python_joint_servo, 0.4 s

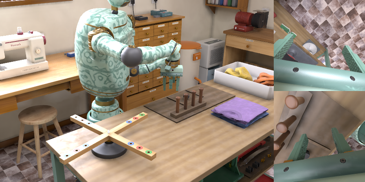R joints 99 47 -96 115 119 -103 0, 449 -200 931, 0 -1 -100, -99 -17 0, 54. L joints 13 -6 23 111 53 -148 34, 377 339 735, 0 0 -100, 0 100 0, 110. Torso joints 290. Base. Camera 665 -1674 1552, -24 89 -40, 97 26 0
right.servo_j([1.734, 0.827, -1.668, 2.002, 2.085, -1.800, -0.005])
right.gripper.move(0.054)
left.servo_j([0.230, -0.101, 0.406, 1.946, 0.916, -2.579, 0.596])
left.gripper.move(0.110)
torso.move(0.290)
base.move(0.000, 0.000, 0.000)

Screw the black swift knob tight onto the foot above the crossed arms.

right.servo_j([1.696, 0.485, -1.644, 1.710, 2.079, -1.800, -0.102])
